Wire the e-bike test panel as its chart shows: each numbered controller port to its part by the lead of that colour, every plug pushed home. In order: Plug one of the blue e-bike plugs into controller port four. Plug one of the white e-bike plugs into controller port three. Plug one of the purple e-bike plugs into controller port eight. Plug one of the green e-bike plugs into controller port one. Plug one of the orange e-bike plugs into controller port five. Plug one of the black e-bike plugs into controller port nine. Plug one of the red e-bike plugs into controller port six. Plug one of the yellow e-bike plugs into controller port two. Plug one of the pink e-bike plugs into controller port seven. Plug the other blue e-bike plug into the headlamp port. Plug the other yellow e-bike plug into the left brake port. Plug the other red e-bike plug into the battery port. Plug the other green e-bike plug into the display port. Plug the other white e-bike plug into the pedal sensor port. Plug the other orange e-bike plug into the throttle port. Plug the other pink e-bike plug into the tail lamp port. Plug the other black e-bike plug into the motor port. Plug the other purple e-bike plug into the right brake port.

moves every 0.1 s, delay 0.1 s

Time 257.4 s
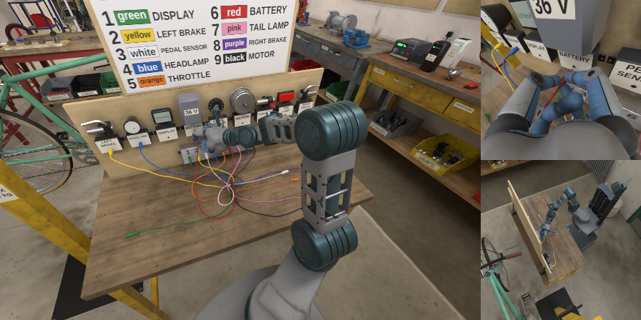C544 R458622407423542547558576528003t500488658i522500657m500511656r523500598e540555327 E473543

R498499504
R499500502
hold
hold
hold
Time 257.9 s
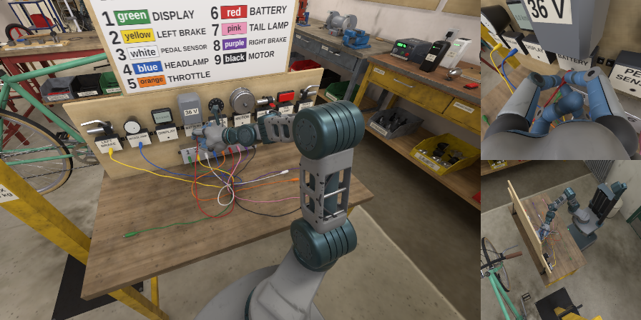C544 R457621409423542548558576528003t500488658i522500657m500511656r523500598e539556328 E473543

R499500503
R498501505i500500501
R498501507
R497500508
R497500509i501500501
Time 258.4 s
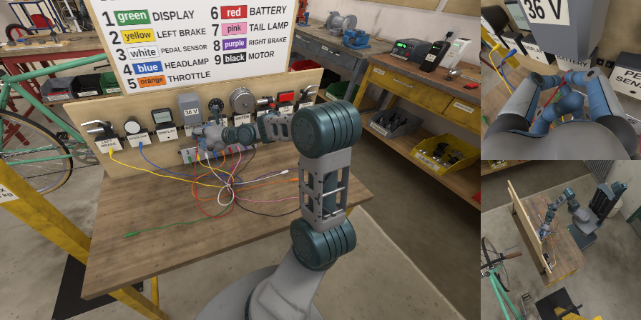C543 R457621410422542547558576528003t500488658i522500658m500510656r523500598e538556330 E473543

R497500510m500499500
hold
R498501508
Ri500500499
hold
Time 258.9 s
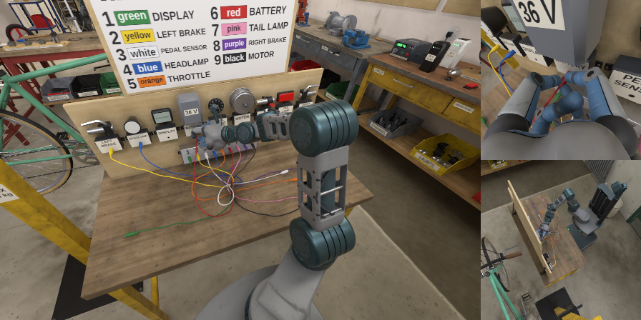C543 R456621412422542547558576528003t500488658i522500658m500510656r523500598e538556331 E473543

Ri500500498
R499500503i499500498
R500500500i499500499
R502500496i499500500
R503500492
R504500489i500500501
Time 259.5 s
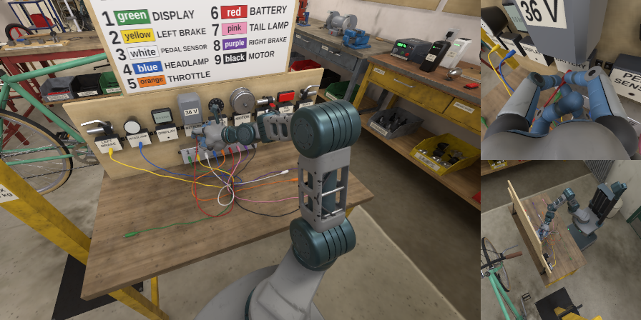C544 R457621410423542548558576528004t500488658i522500656m500511656r523500598e538556330 E473543

R503500489
R502500492
hold
hold
hold
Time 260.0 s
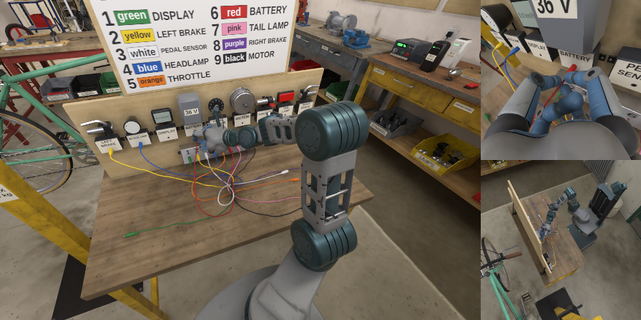C544 R458621406423542548558576528003t500489658i522500657m500511656r523500598e540555326 E473543

Rt500495499i508500499m500505501
hold
Ri509500499
Ri511500501
Ri512500501
Ri513500501
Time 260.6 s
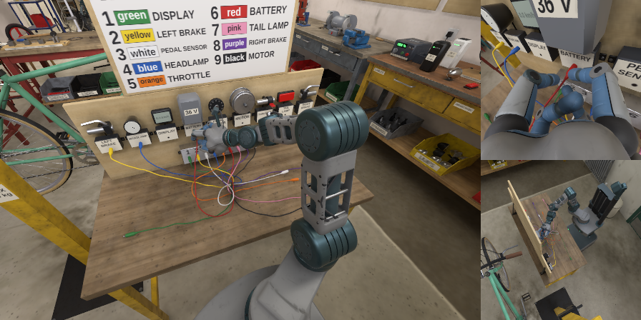C544 R458621406423542548558576528012t500484657i533500657m500515657r523500598e540555326 E473543

Ri510500500
Ri506500500
hold
hold
R510493496
R519487492501499498500
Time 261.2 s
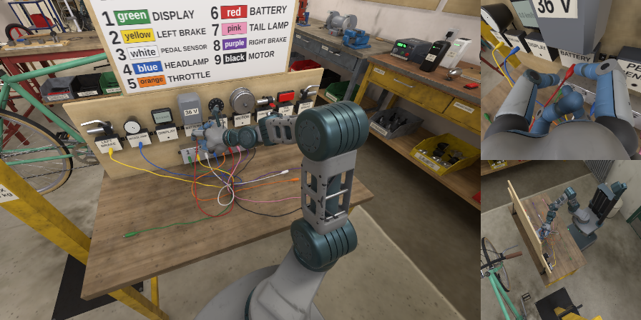C544 R458621406423542548558576528013t500484657i545500657m500515657r523500598e540555326 E473543

R523482486502498494500
R519484482503498489500
R513488480503497486500
R508491479503497484500
R505493481504497484500
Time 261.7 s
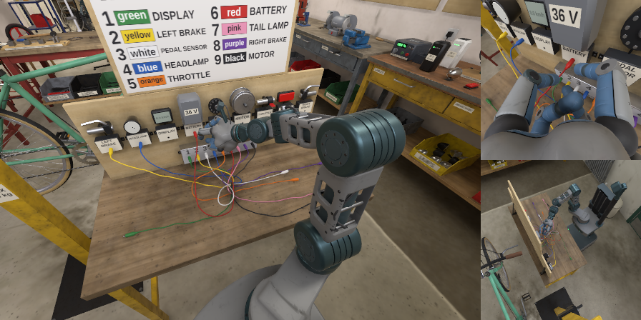C544 R468614399427550547567567533013t500484657i545500657m500515657r523500598e546552313 E473543

R504493480504497484500
R504494479503497484500
R502496479502496485500
R495500480501491487500
R487505481499487488500
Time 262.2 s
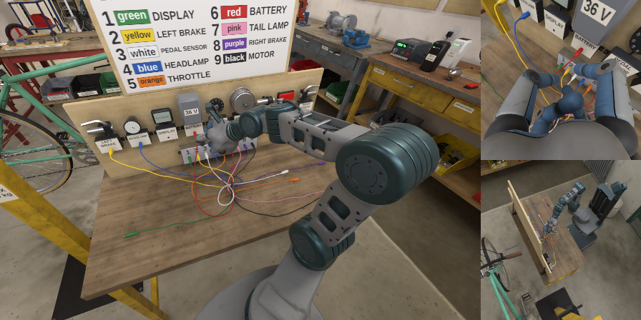C544 R470612388441566547580544540013t500484657i545500657m500515657r523500598e551552302 E473543

R481509482497484490500
R478511482497483492500
R479512482497483493500
R478513482497483492500
R477512483498482492500
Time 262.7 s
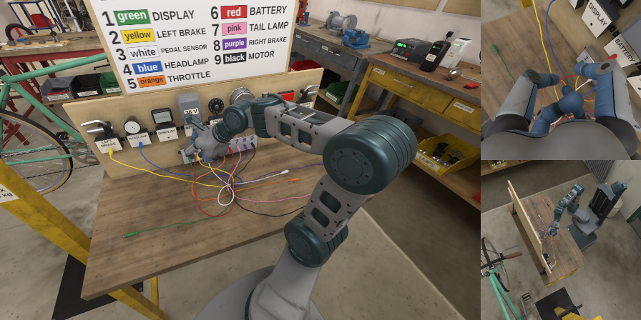C544 R461616378443577528573532561013t500484657i545500657m500515657r523500598e546551307 E473543

R477512483498482492500
R478512482498483492500
R477513482499483492500
R476513481500482492500
R476513481500483492500
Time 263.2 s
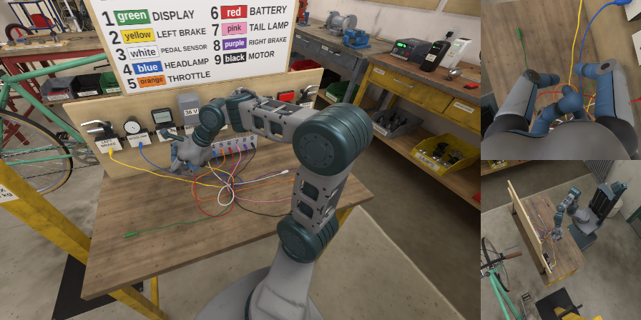C544 R450623368449586508554524580013t500484657i545500657m500515657r523500598e535552317 E473543

R476513481500483492500
R476513481501483492500e474506516
R476513481502483492500
R477512480502483492500
R475513480502483492500
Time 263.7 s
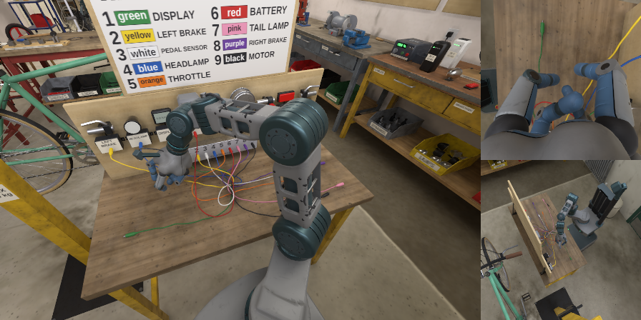C544 R437631358462592496529516594013t500484657i545500657m500515657r523500598e521554325 E473543

R475514480503483492500
R476513480504483492500
R475513479504483492500
R474513479504483493500
R475514479505483493500
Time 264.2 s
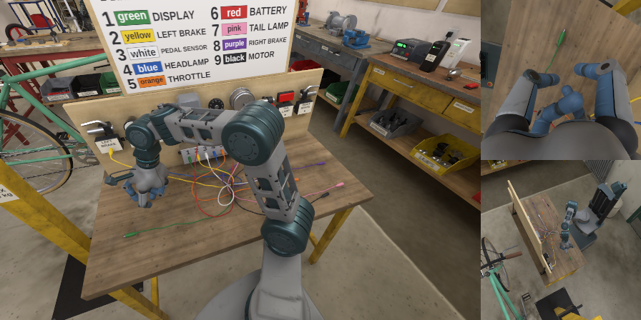C544 R425638347479597491500509600013t500484657i545500657m500515657r523500598e503557328 E473543

R475514478506484493500
R476516478506484494500
R480522482505487495500
R485528488504491497500
R491529493503495499500
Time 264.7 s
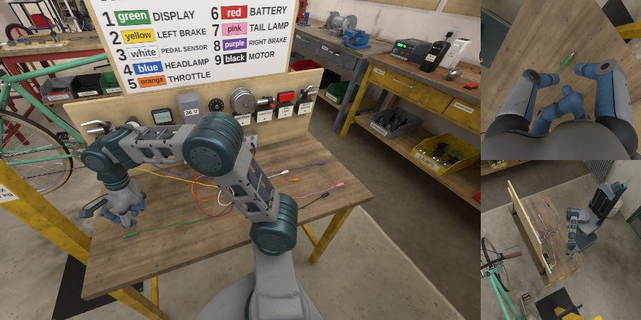C544 R413647336493600496472502596013t500484657i545500657m500515657r523500598e485562325 E473543

R496525497
R500515500
hold
R500500500
hold
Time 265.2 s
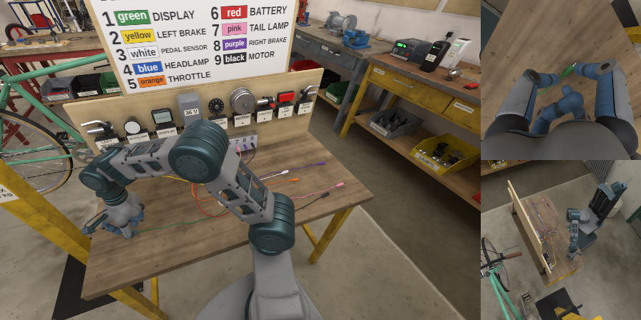C544 R410657334494600498468500595013t500484657i545500657m500515657r523500598e480565324 E473543

R500500500
hold
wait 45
R500502499502500500500
R499504499505500500500
R499505498507500500500
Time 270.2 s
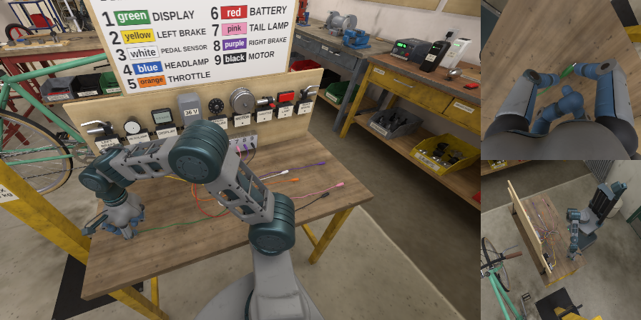C544 R410658334494600500468498595013t500484657i545500657m500515657r523500598e480565323 E473543

R499504498508500500500
R499504498508500499500
R499505499508500499500
R499507499506500500500
R500508500504500500500
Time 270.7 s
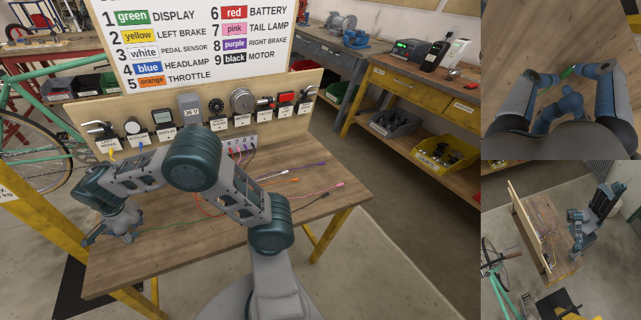C544 R409660334495599513468486594013t500484657i545500657m500515657r523500598e478565319 E473543

R500508500
R500508500501500500500
hold
R500502500
R500501500
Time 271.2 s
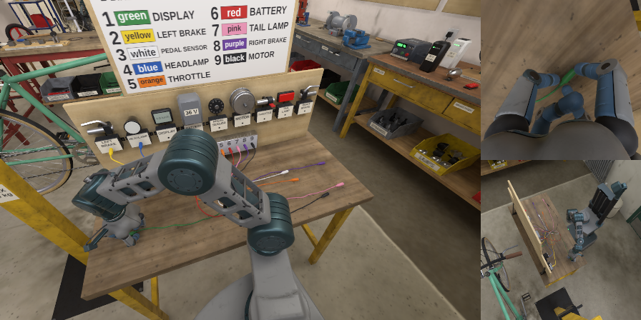C544 R409663334494599516468483593013t500484657i546500657m500515657r523500598e476566317 E473543

hold
hold
Rt500502500m500498500
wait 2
Rt500502500m500497499
Rt500502500m500497499
Rm500497499
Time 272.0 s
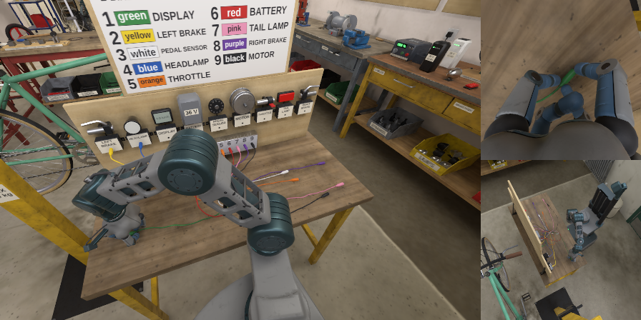C544 R409663334494599516468483593008t500486657i546500657m500513657r523500598e476566317 E473543

Rt500502500m500497499
Rt500503500m500497499
hold
Rt500503499m500496498
Rt500504498
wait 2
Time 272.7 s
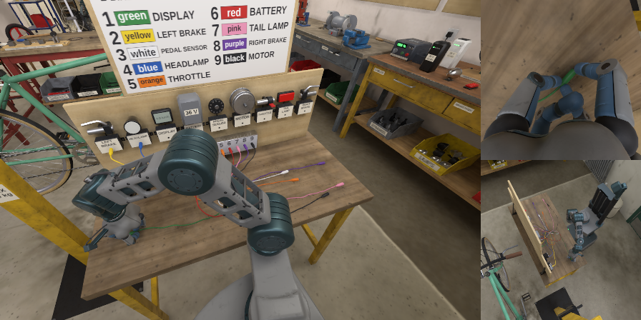C544 R409663334494599516468483593003t500489657i546500657m500511656r523500598e476566317 E473543

R500499500m500486493
R500497500
R501494500499500503500m500486492
R501491499498499506500m500485491
R502489499498499508500m500484490
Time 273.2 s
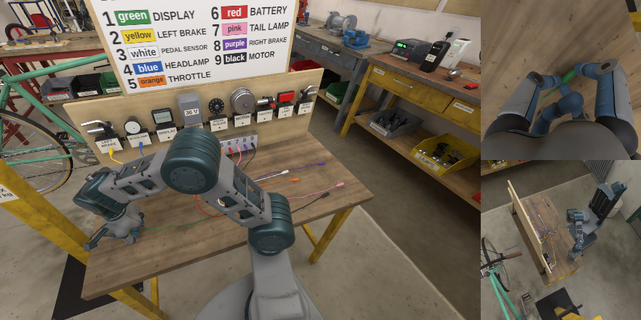C544 R409662334492599515469483593002t500488658i546500657m500509656r523500598e478565318 E473543

R502488498497498508500
R503487498497498509500
R503487499497498509500
R502489498497499508500
R501492499497499506500
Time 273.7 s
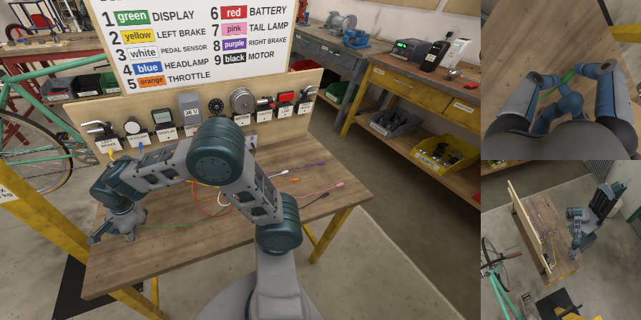C544 R410655333476597510469482593001t500487658i546500657m500507655r523500598e489561319 E473543

R501496499498499504500
hold
hold
hold
hold
hold
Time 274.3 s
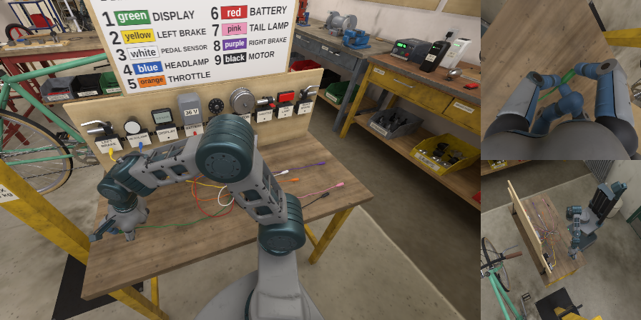C544 R410654332471595508469483593001t500487658i546500657m500507655r523500598e493560320 E473543

hold
R500500501
hold
R500500501
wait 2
Ri493500502m500493496
Rm500490494
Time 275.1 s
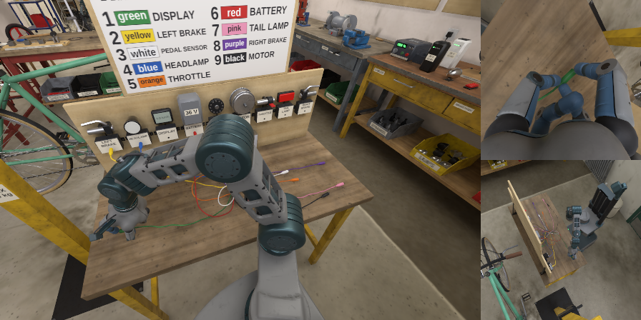C544 R410654333471595508469483593001t500487658i545500657m500507655r523500598e493560320 E473543

Ri493500502m500487492
Ri493500502m500484490
Ri492500501
Ri490500500
Ri488500499m500484489
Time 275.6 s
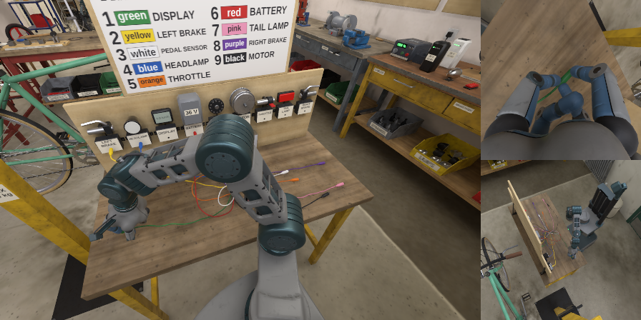C544 R410654333471595508469483593001t500487658i536500660m500506655r523500598e493560320 E473543

hold
hold
hold
hold
R504489500500501500500i495500498m500498499
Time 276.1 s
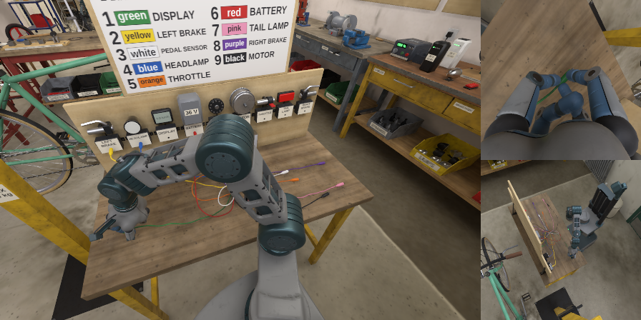C544 R410654333471595508469483593001t500486659i527500660m500506654r523500598e493560320 E473543

R508477502500503501500i494500498
R513472508498508502500
R515474515497513504500i495500498m500496498
R515478520497516505500t500505498m500495497
R514482522497517506500i498500499
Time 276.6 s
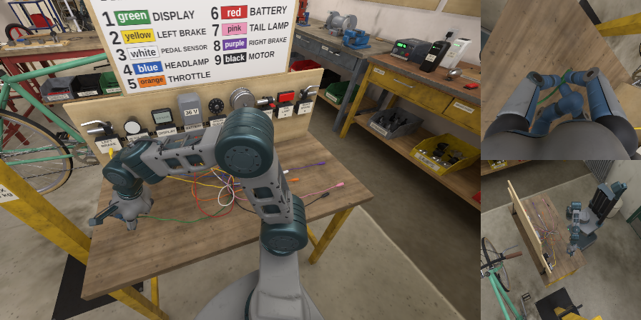C544 R416643337468594510483484597002t500487658i522500658m500508655r523500598e502556320 E473543

R513485522497518506500
R513486522498518506500
R513485522498518507500
R513486521499518507500
R513486521499518507500
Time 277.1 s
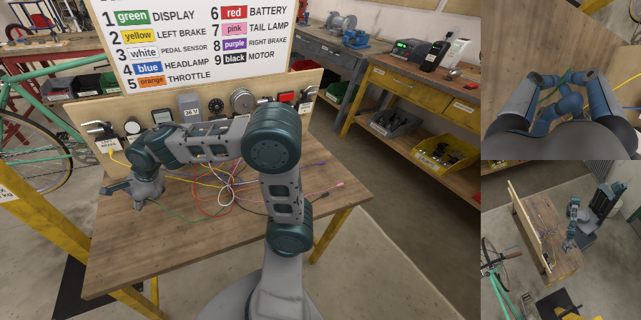C544 R422634349461591517517489598002t500488658i522500658m500508655r523500598e513554320 E473543

R512485521500517507500
R513486521501517507500
R513486521501518507500
R512486521501518506500
R512486520502518506500
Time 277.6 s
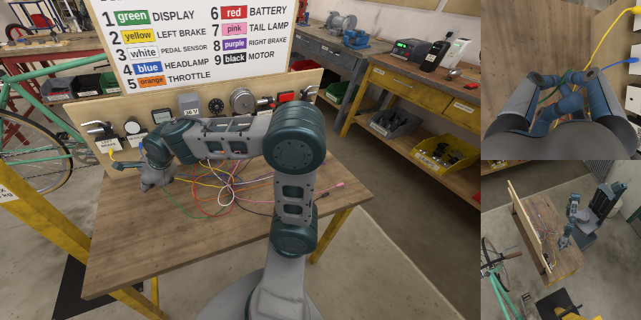C544 R429627361457585530548493587002t500488658i522500658m500508655r523500598e522552318 E473543

R512486520502518506500
R512486520503518506500
R512486521503518506500
R511486520504518506500
R510487521504517506500
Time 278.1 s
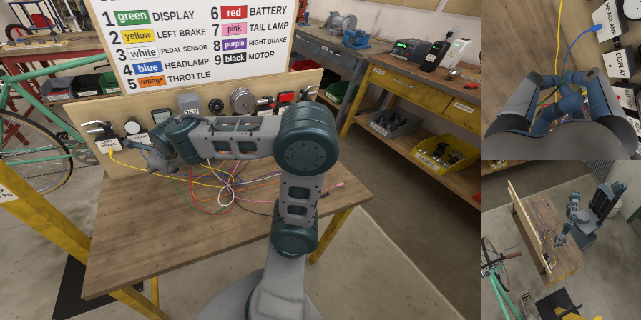C544 R436619372461579547574497567002t500488658i522500658m500508655r523500598e526552317 E473543

R508489523504516505500
R503496528504513503500
R497504532503509502500e482505507
R493509532502505501500e482507510
R492511528e484507510
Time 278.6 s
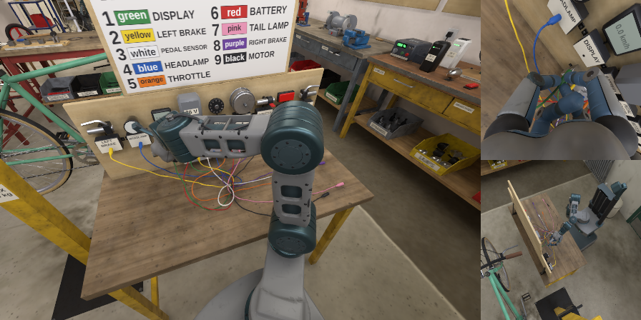C544 R438617386468574559588500548002t500488658i522500658m500508655r523500598e521552318 E473543

R492510524
R493509520
R496505512
R499502504500500501500
hold
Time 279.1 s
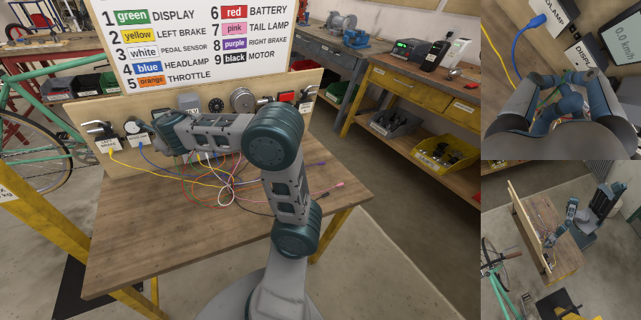C544 R434621396468573560588499547002t500488658i522500658m500508655r523500598e514555323 E473543

hold
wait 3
R500499499
hold
hold
hold
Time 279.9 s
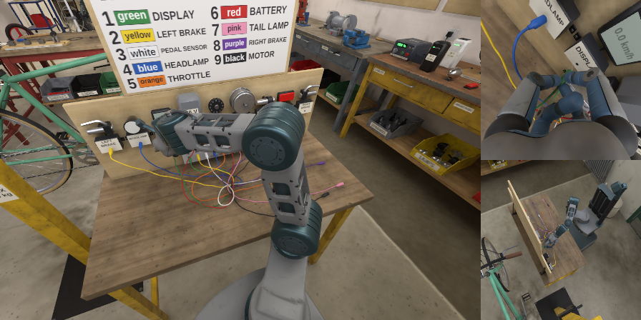C544 R434621396468573560588500547002t500488658i522500658m500508655r523500598e514555323 E473543

R499500502501501500500
R498500504502502501500
R497501505502503501500
R497500505502503501500
R497500505502503501500
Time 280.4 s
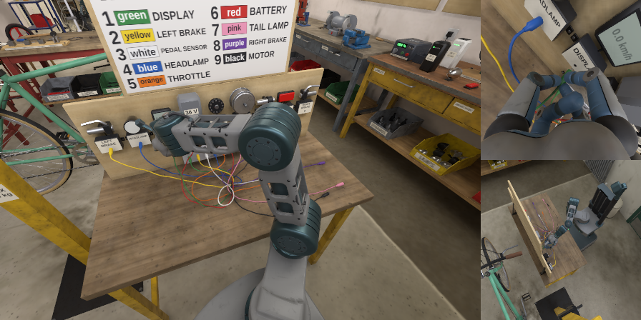C544 R434621398469572563590500544002t500488658i522500658m500508655r523500598e512556323 E473543

R498500504
R498500504501501501500
R498500504
hold
hold
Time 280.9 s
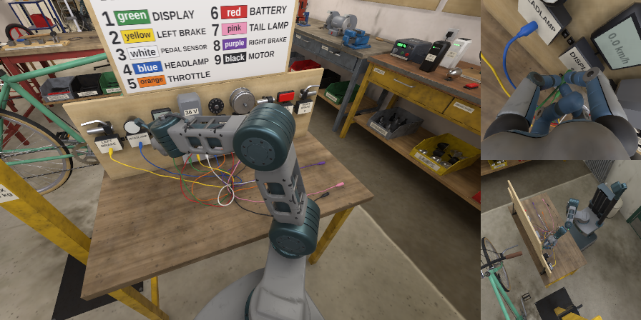C544 R432621400470570565591500542002t500488658i521500658m500508655r523500598e510556324 E473543

hold
R500500504i501500500m500495498
R499500506i502500499m500496498
R499501507
R498501509i503500499
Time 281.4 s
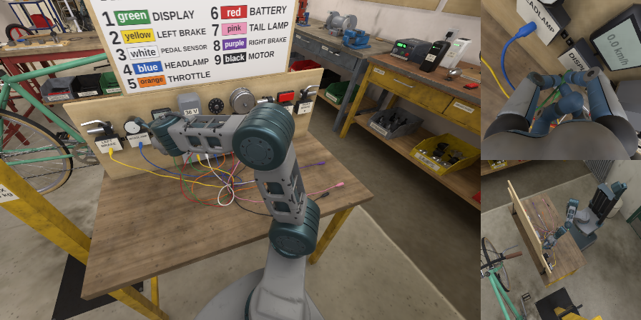C544 R432621401470570565591500542002t500488658i522500657m500508655r523500598e510556324 E473543

R497500510i501500500
R498499511i499500501
hold
R499501507
hold
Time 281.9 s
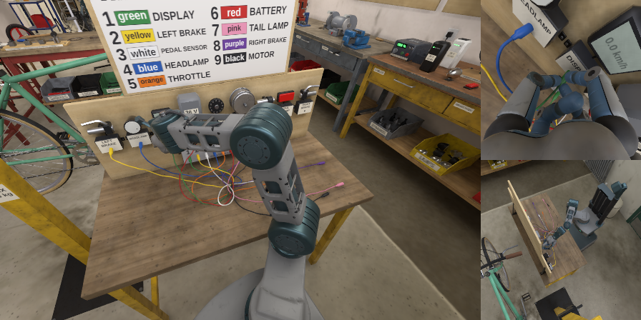C543 R432621403470570564591500543001t500488658i523500658m500508655r523500598e509557326 E473543

hold
hold
R500500502
R502500498
R503500495
R503500491
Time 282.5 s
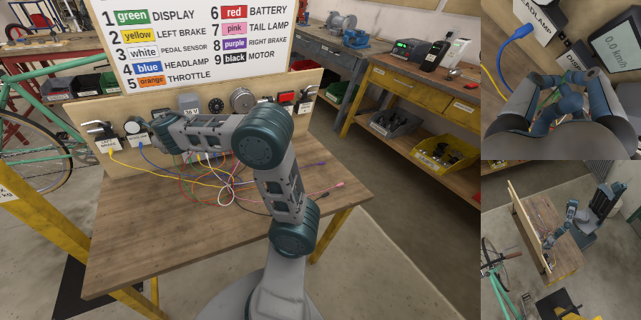C544 R432621402470570565591500542002t500487658i523500658m500508655r523500598e510557325 E473543

R504500488
R504500488m500496498
Rm500497498
hold
hold
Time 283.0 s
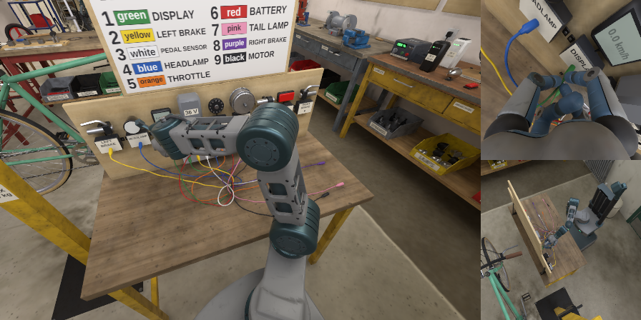C544 R434621398470570565591500542001t500489658i522500658m500509656r523500598e512556323 E473543

Rt500495500i507500499m500507502
hold
Ri507500499
Rt500498500i510500500
Ri511500500m500501500
Ri512500501
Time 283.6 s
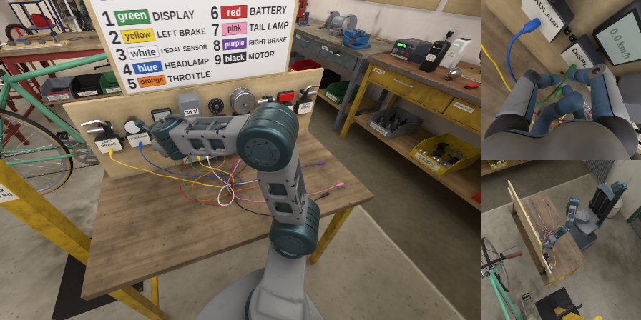C544 R434621398470570565591500542013t500484658i530500657m500516658r523500598e512556323 E473543

Ri511500500
hold
hold
Ri502500500
hold
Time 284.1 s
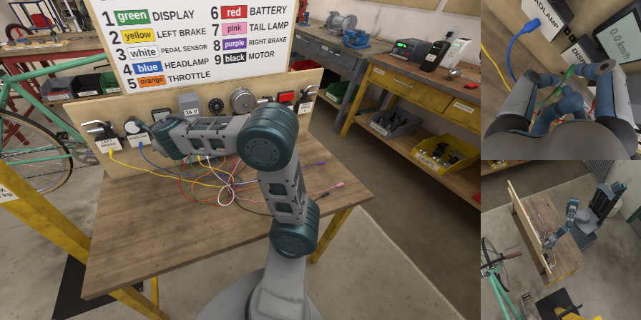C544 R434621398470570565591500542013t500484658i545500657m500516658r523500598e512556323 E473543

hold
R504490494500501499500
R509480487499502499500
R521476480497506499500
R534480478495511499500
R543486477493515498500
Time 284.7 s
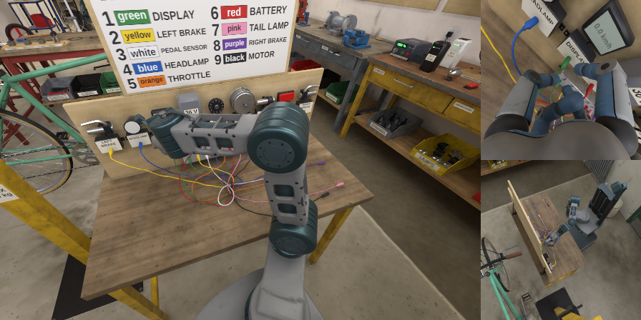C544 R440614392474572565593500537013t500484658i545500657m500516658r523500598e516554320 E473543

R548492478492517498500
R548497481491518498500
R549499485491519499500
R547502489491519499500
R546505493491519499500
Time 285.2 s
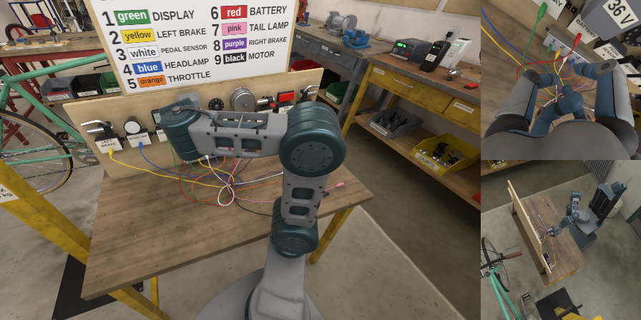C544 R465611382494581558600503507013t500484658i545500657m500516658r523500598e527552316 E473543

R545508497490518500500
R544511501491518501500
R543512504491518502500
R542512504491518502500
R543512504492518503500
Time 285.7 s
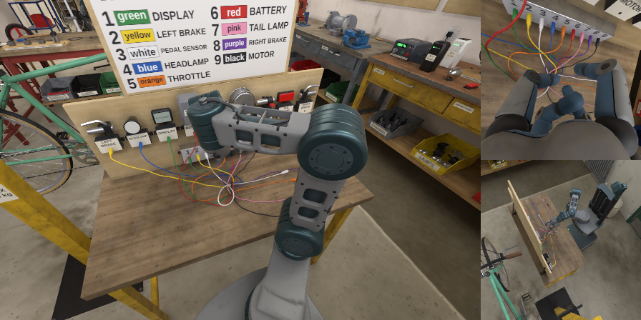C544 R488616381508589544597504475013t500484658i545500657m500516658r523500598e535551314 E473543

R543512505492518503500
R543512505493518504500
R542513505493517505500
R542514506493517505500
R541516510493517506500
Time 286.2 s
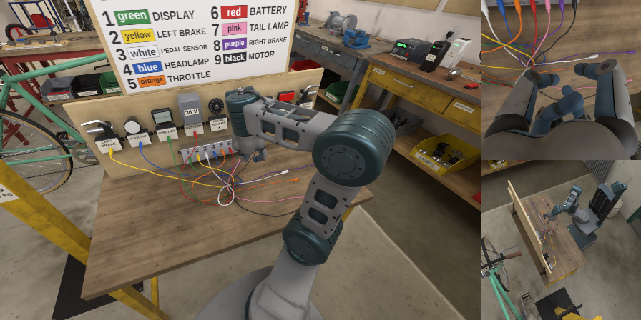C544 R511623383513595528583505445013t500484658i545500657m500516658r523500598e542551311 E473543

R539519515494517506500
R539521518495517507500e509503511
R537524522496517507500
R537527525496517507500
R534530528496517508500
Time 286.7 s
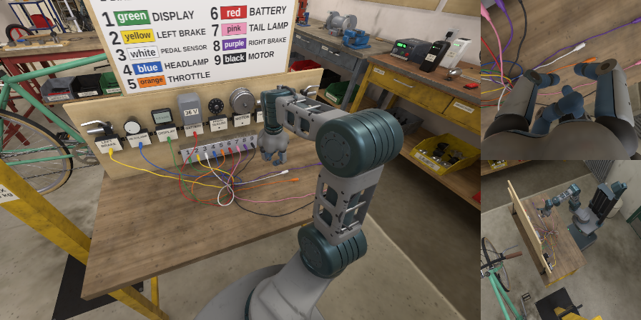C544 R531634392509599514561506421013t500484658i545500657m500516658r523500598e546553315 E473543

R532532528497516508500
R525533522499512506500
R516534516500508504500
R507531509
R502525505501501500500
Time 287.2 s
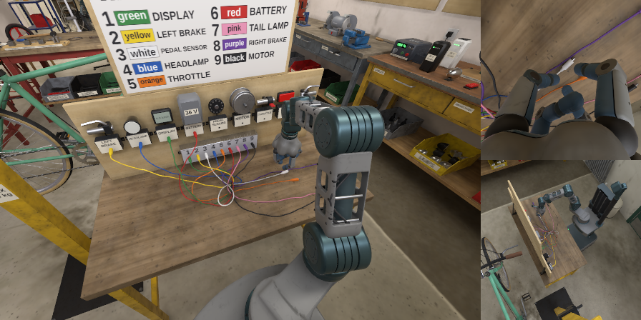C544 R544651402501600507541506409013t500484658i545500657m500516658r523500598e550558330 E473543

R500514501
R499505500
hold
hold
R500503500502500502500
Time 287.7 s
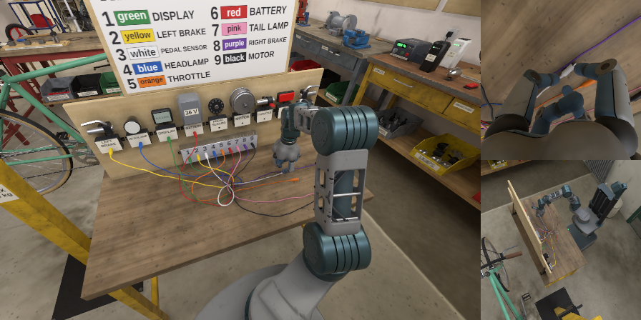C544 R545657403501600508541507409013t500484658i545500657m500516658r523500598e550560333 E473543

R501506500503500504500
R502507500505500505500
R501507501505500505500
R500508500504500504500
R501509500
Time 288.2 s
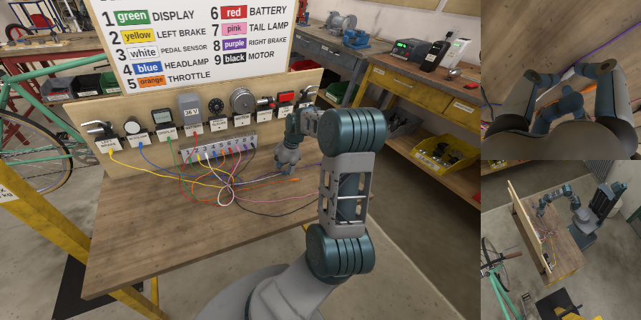C544 R545660404494599515540516410013t500484658i545500657m500516658r523500598e552560332 E473543

R500509501501500501500
R500508500e503505502
R500505500
hold
hold
